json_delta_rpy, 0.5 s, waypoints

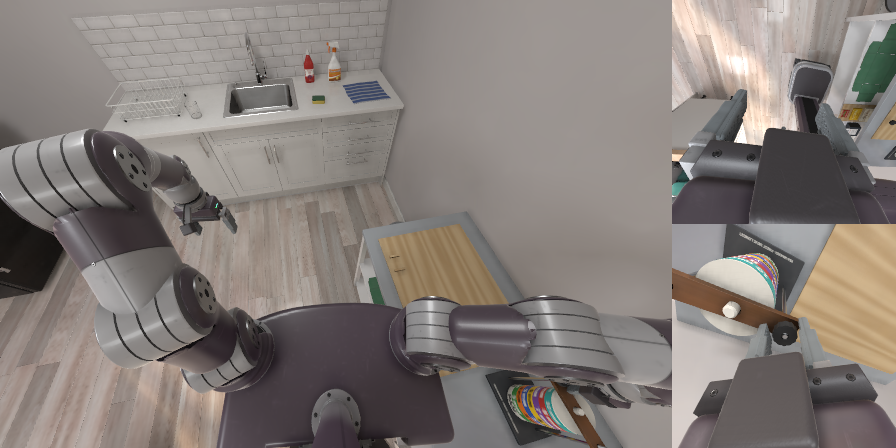R -45 -626 245, 0 -1 -100, 74 68 0, 39. L 388 330 432, 0 0 -100, 0 -100 0, 94. Base. Camera 10 -5 995, 55 -3 -83, -6 -100 0

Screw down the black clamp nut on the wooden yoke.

{"right": {"position": {"x": 0.1, "y": -0.2, "z": -1.0}, "rotation": {"roll": 0.4, "pitch": 0.3, "yaw": 51.8}}, "left": {"position": {"x": 0.5, "y": -0.5, "z": 0.1}}, "base": {"forward": 0.1, "left": 0.0, "turn_left": 0.0}}
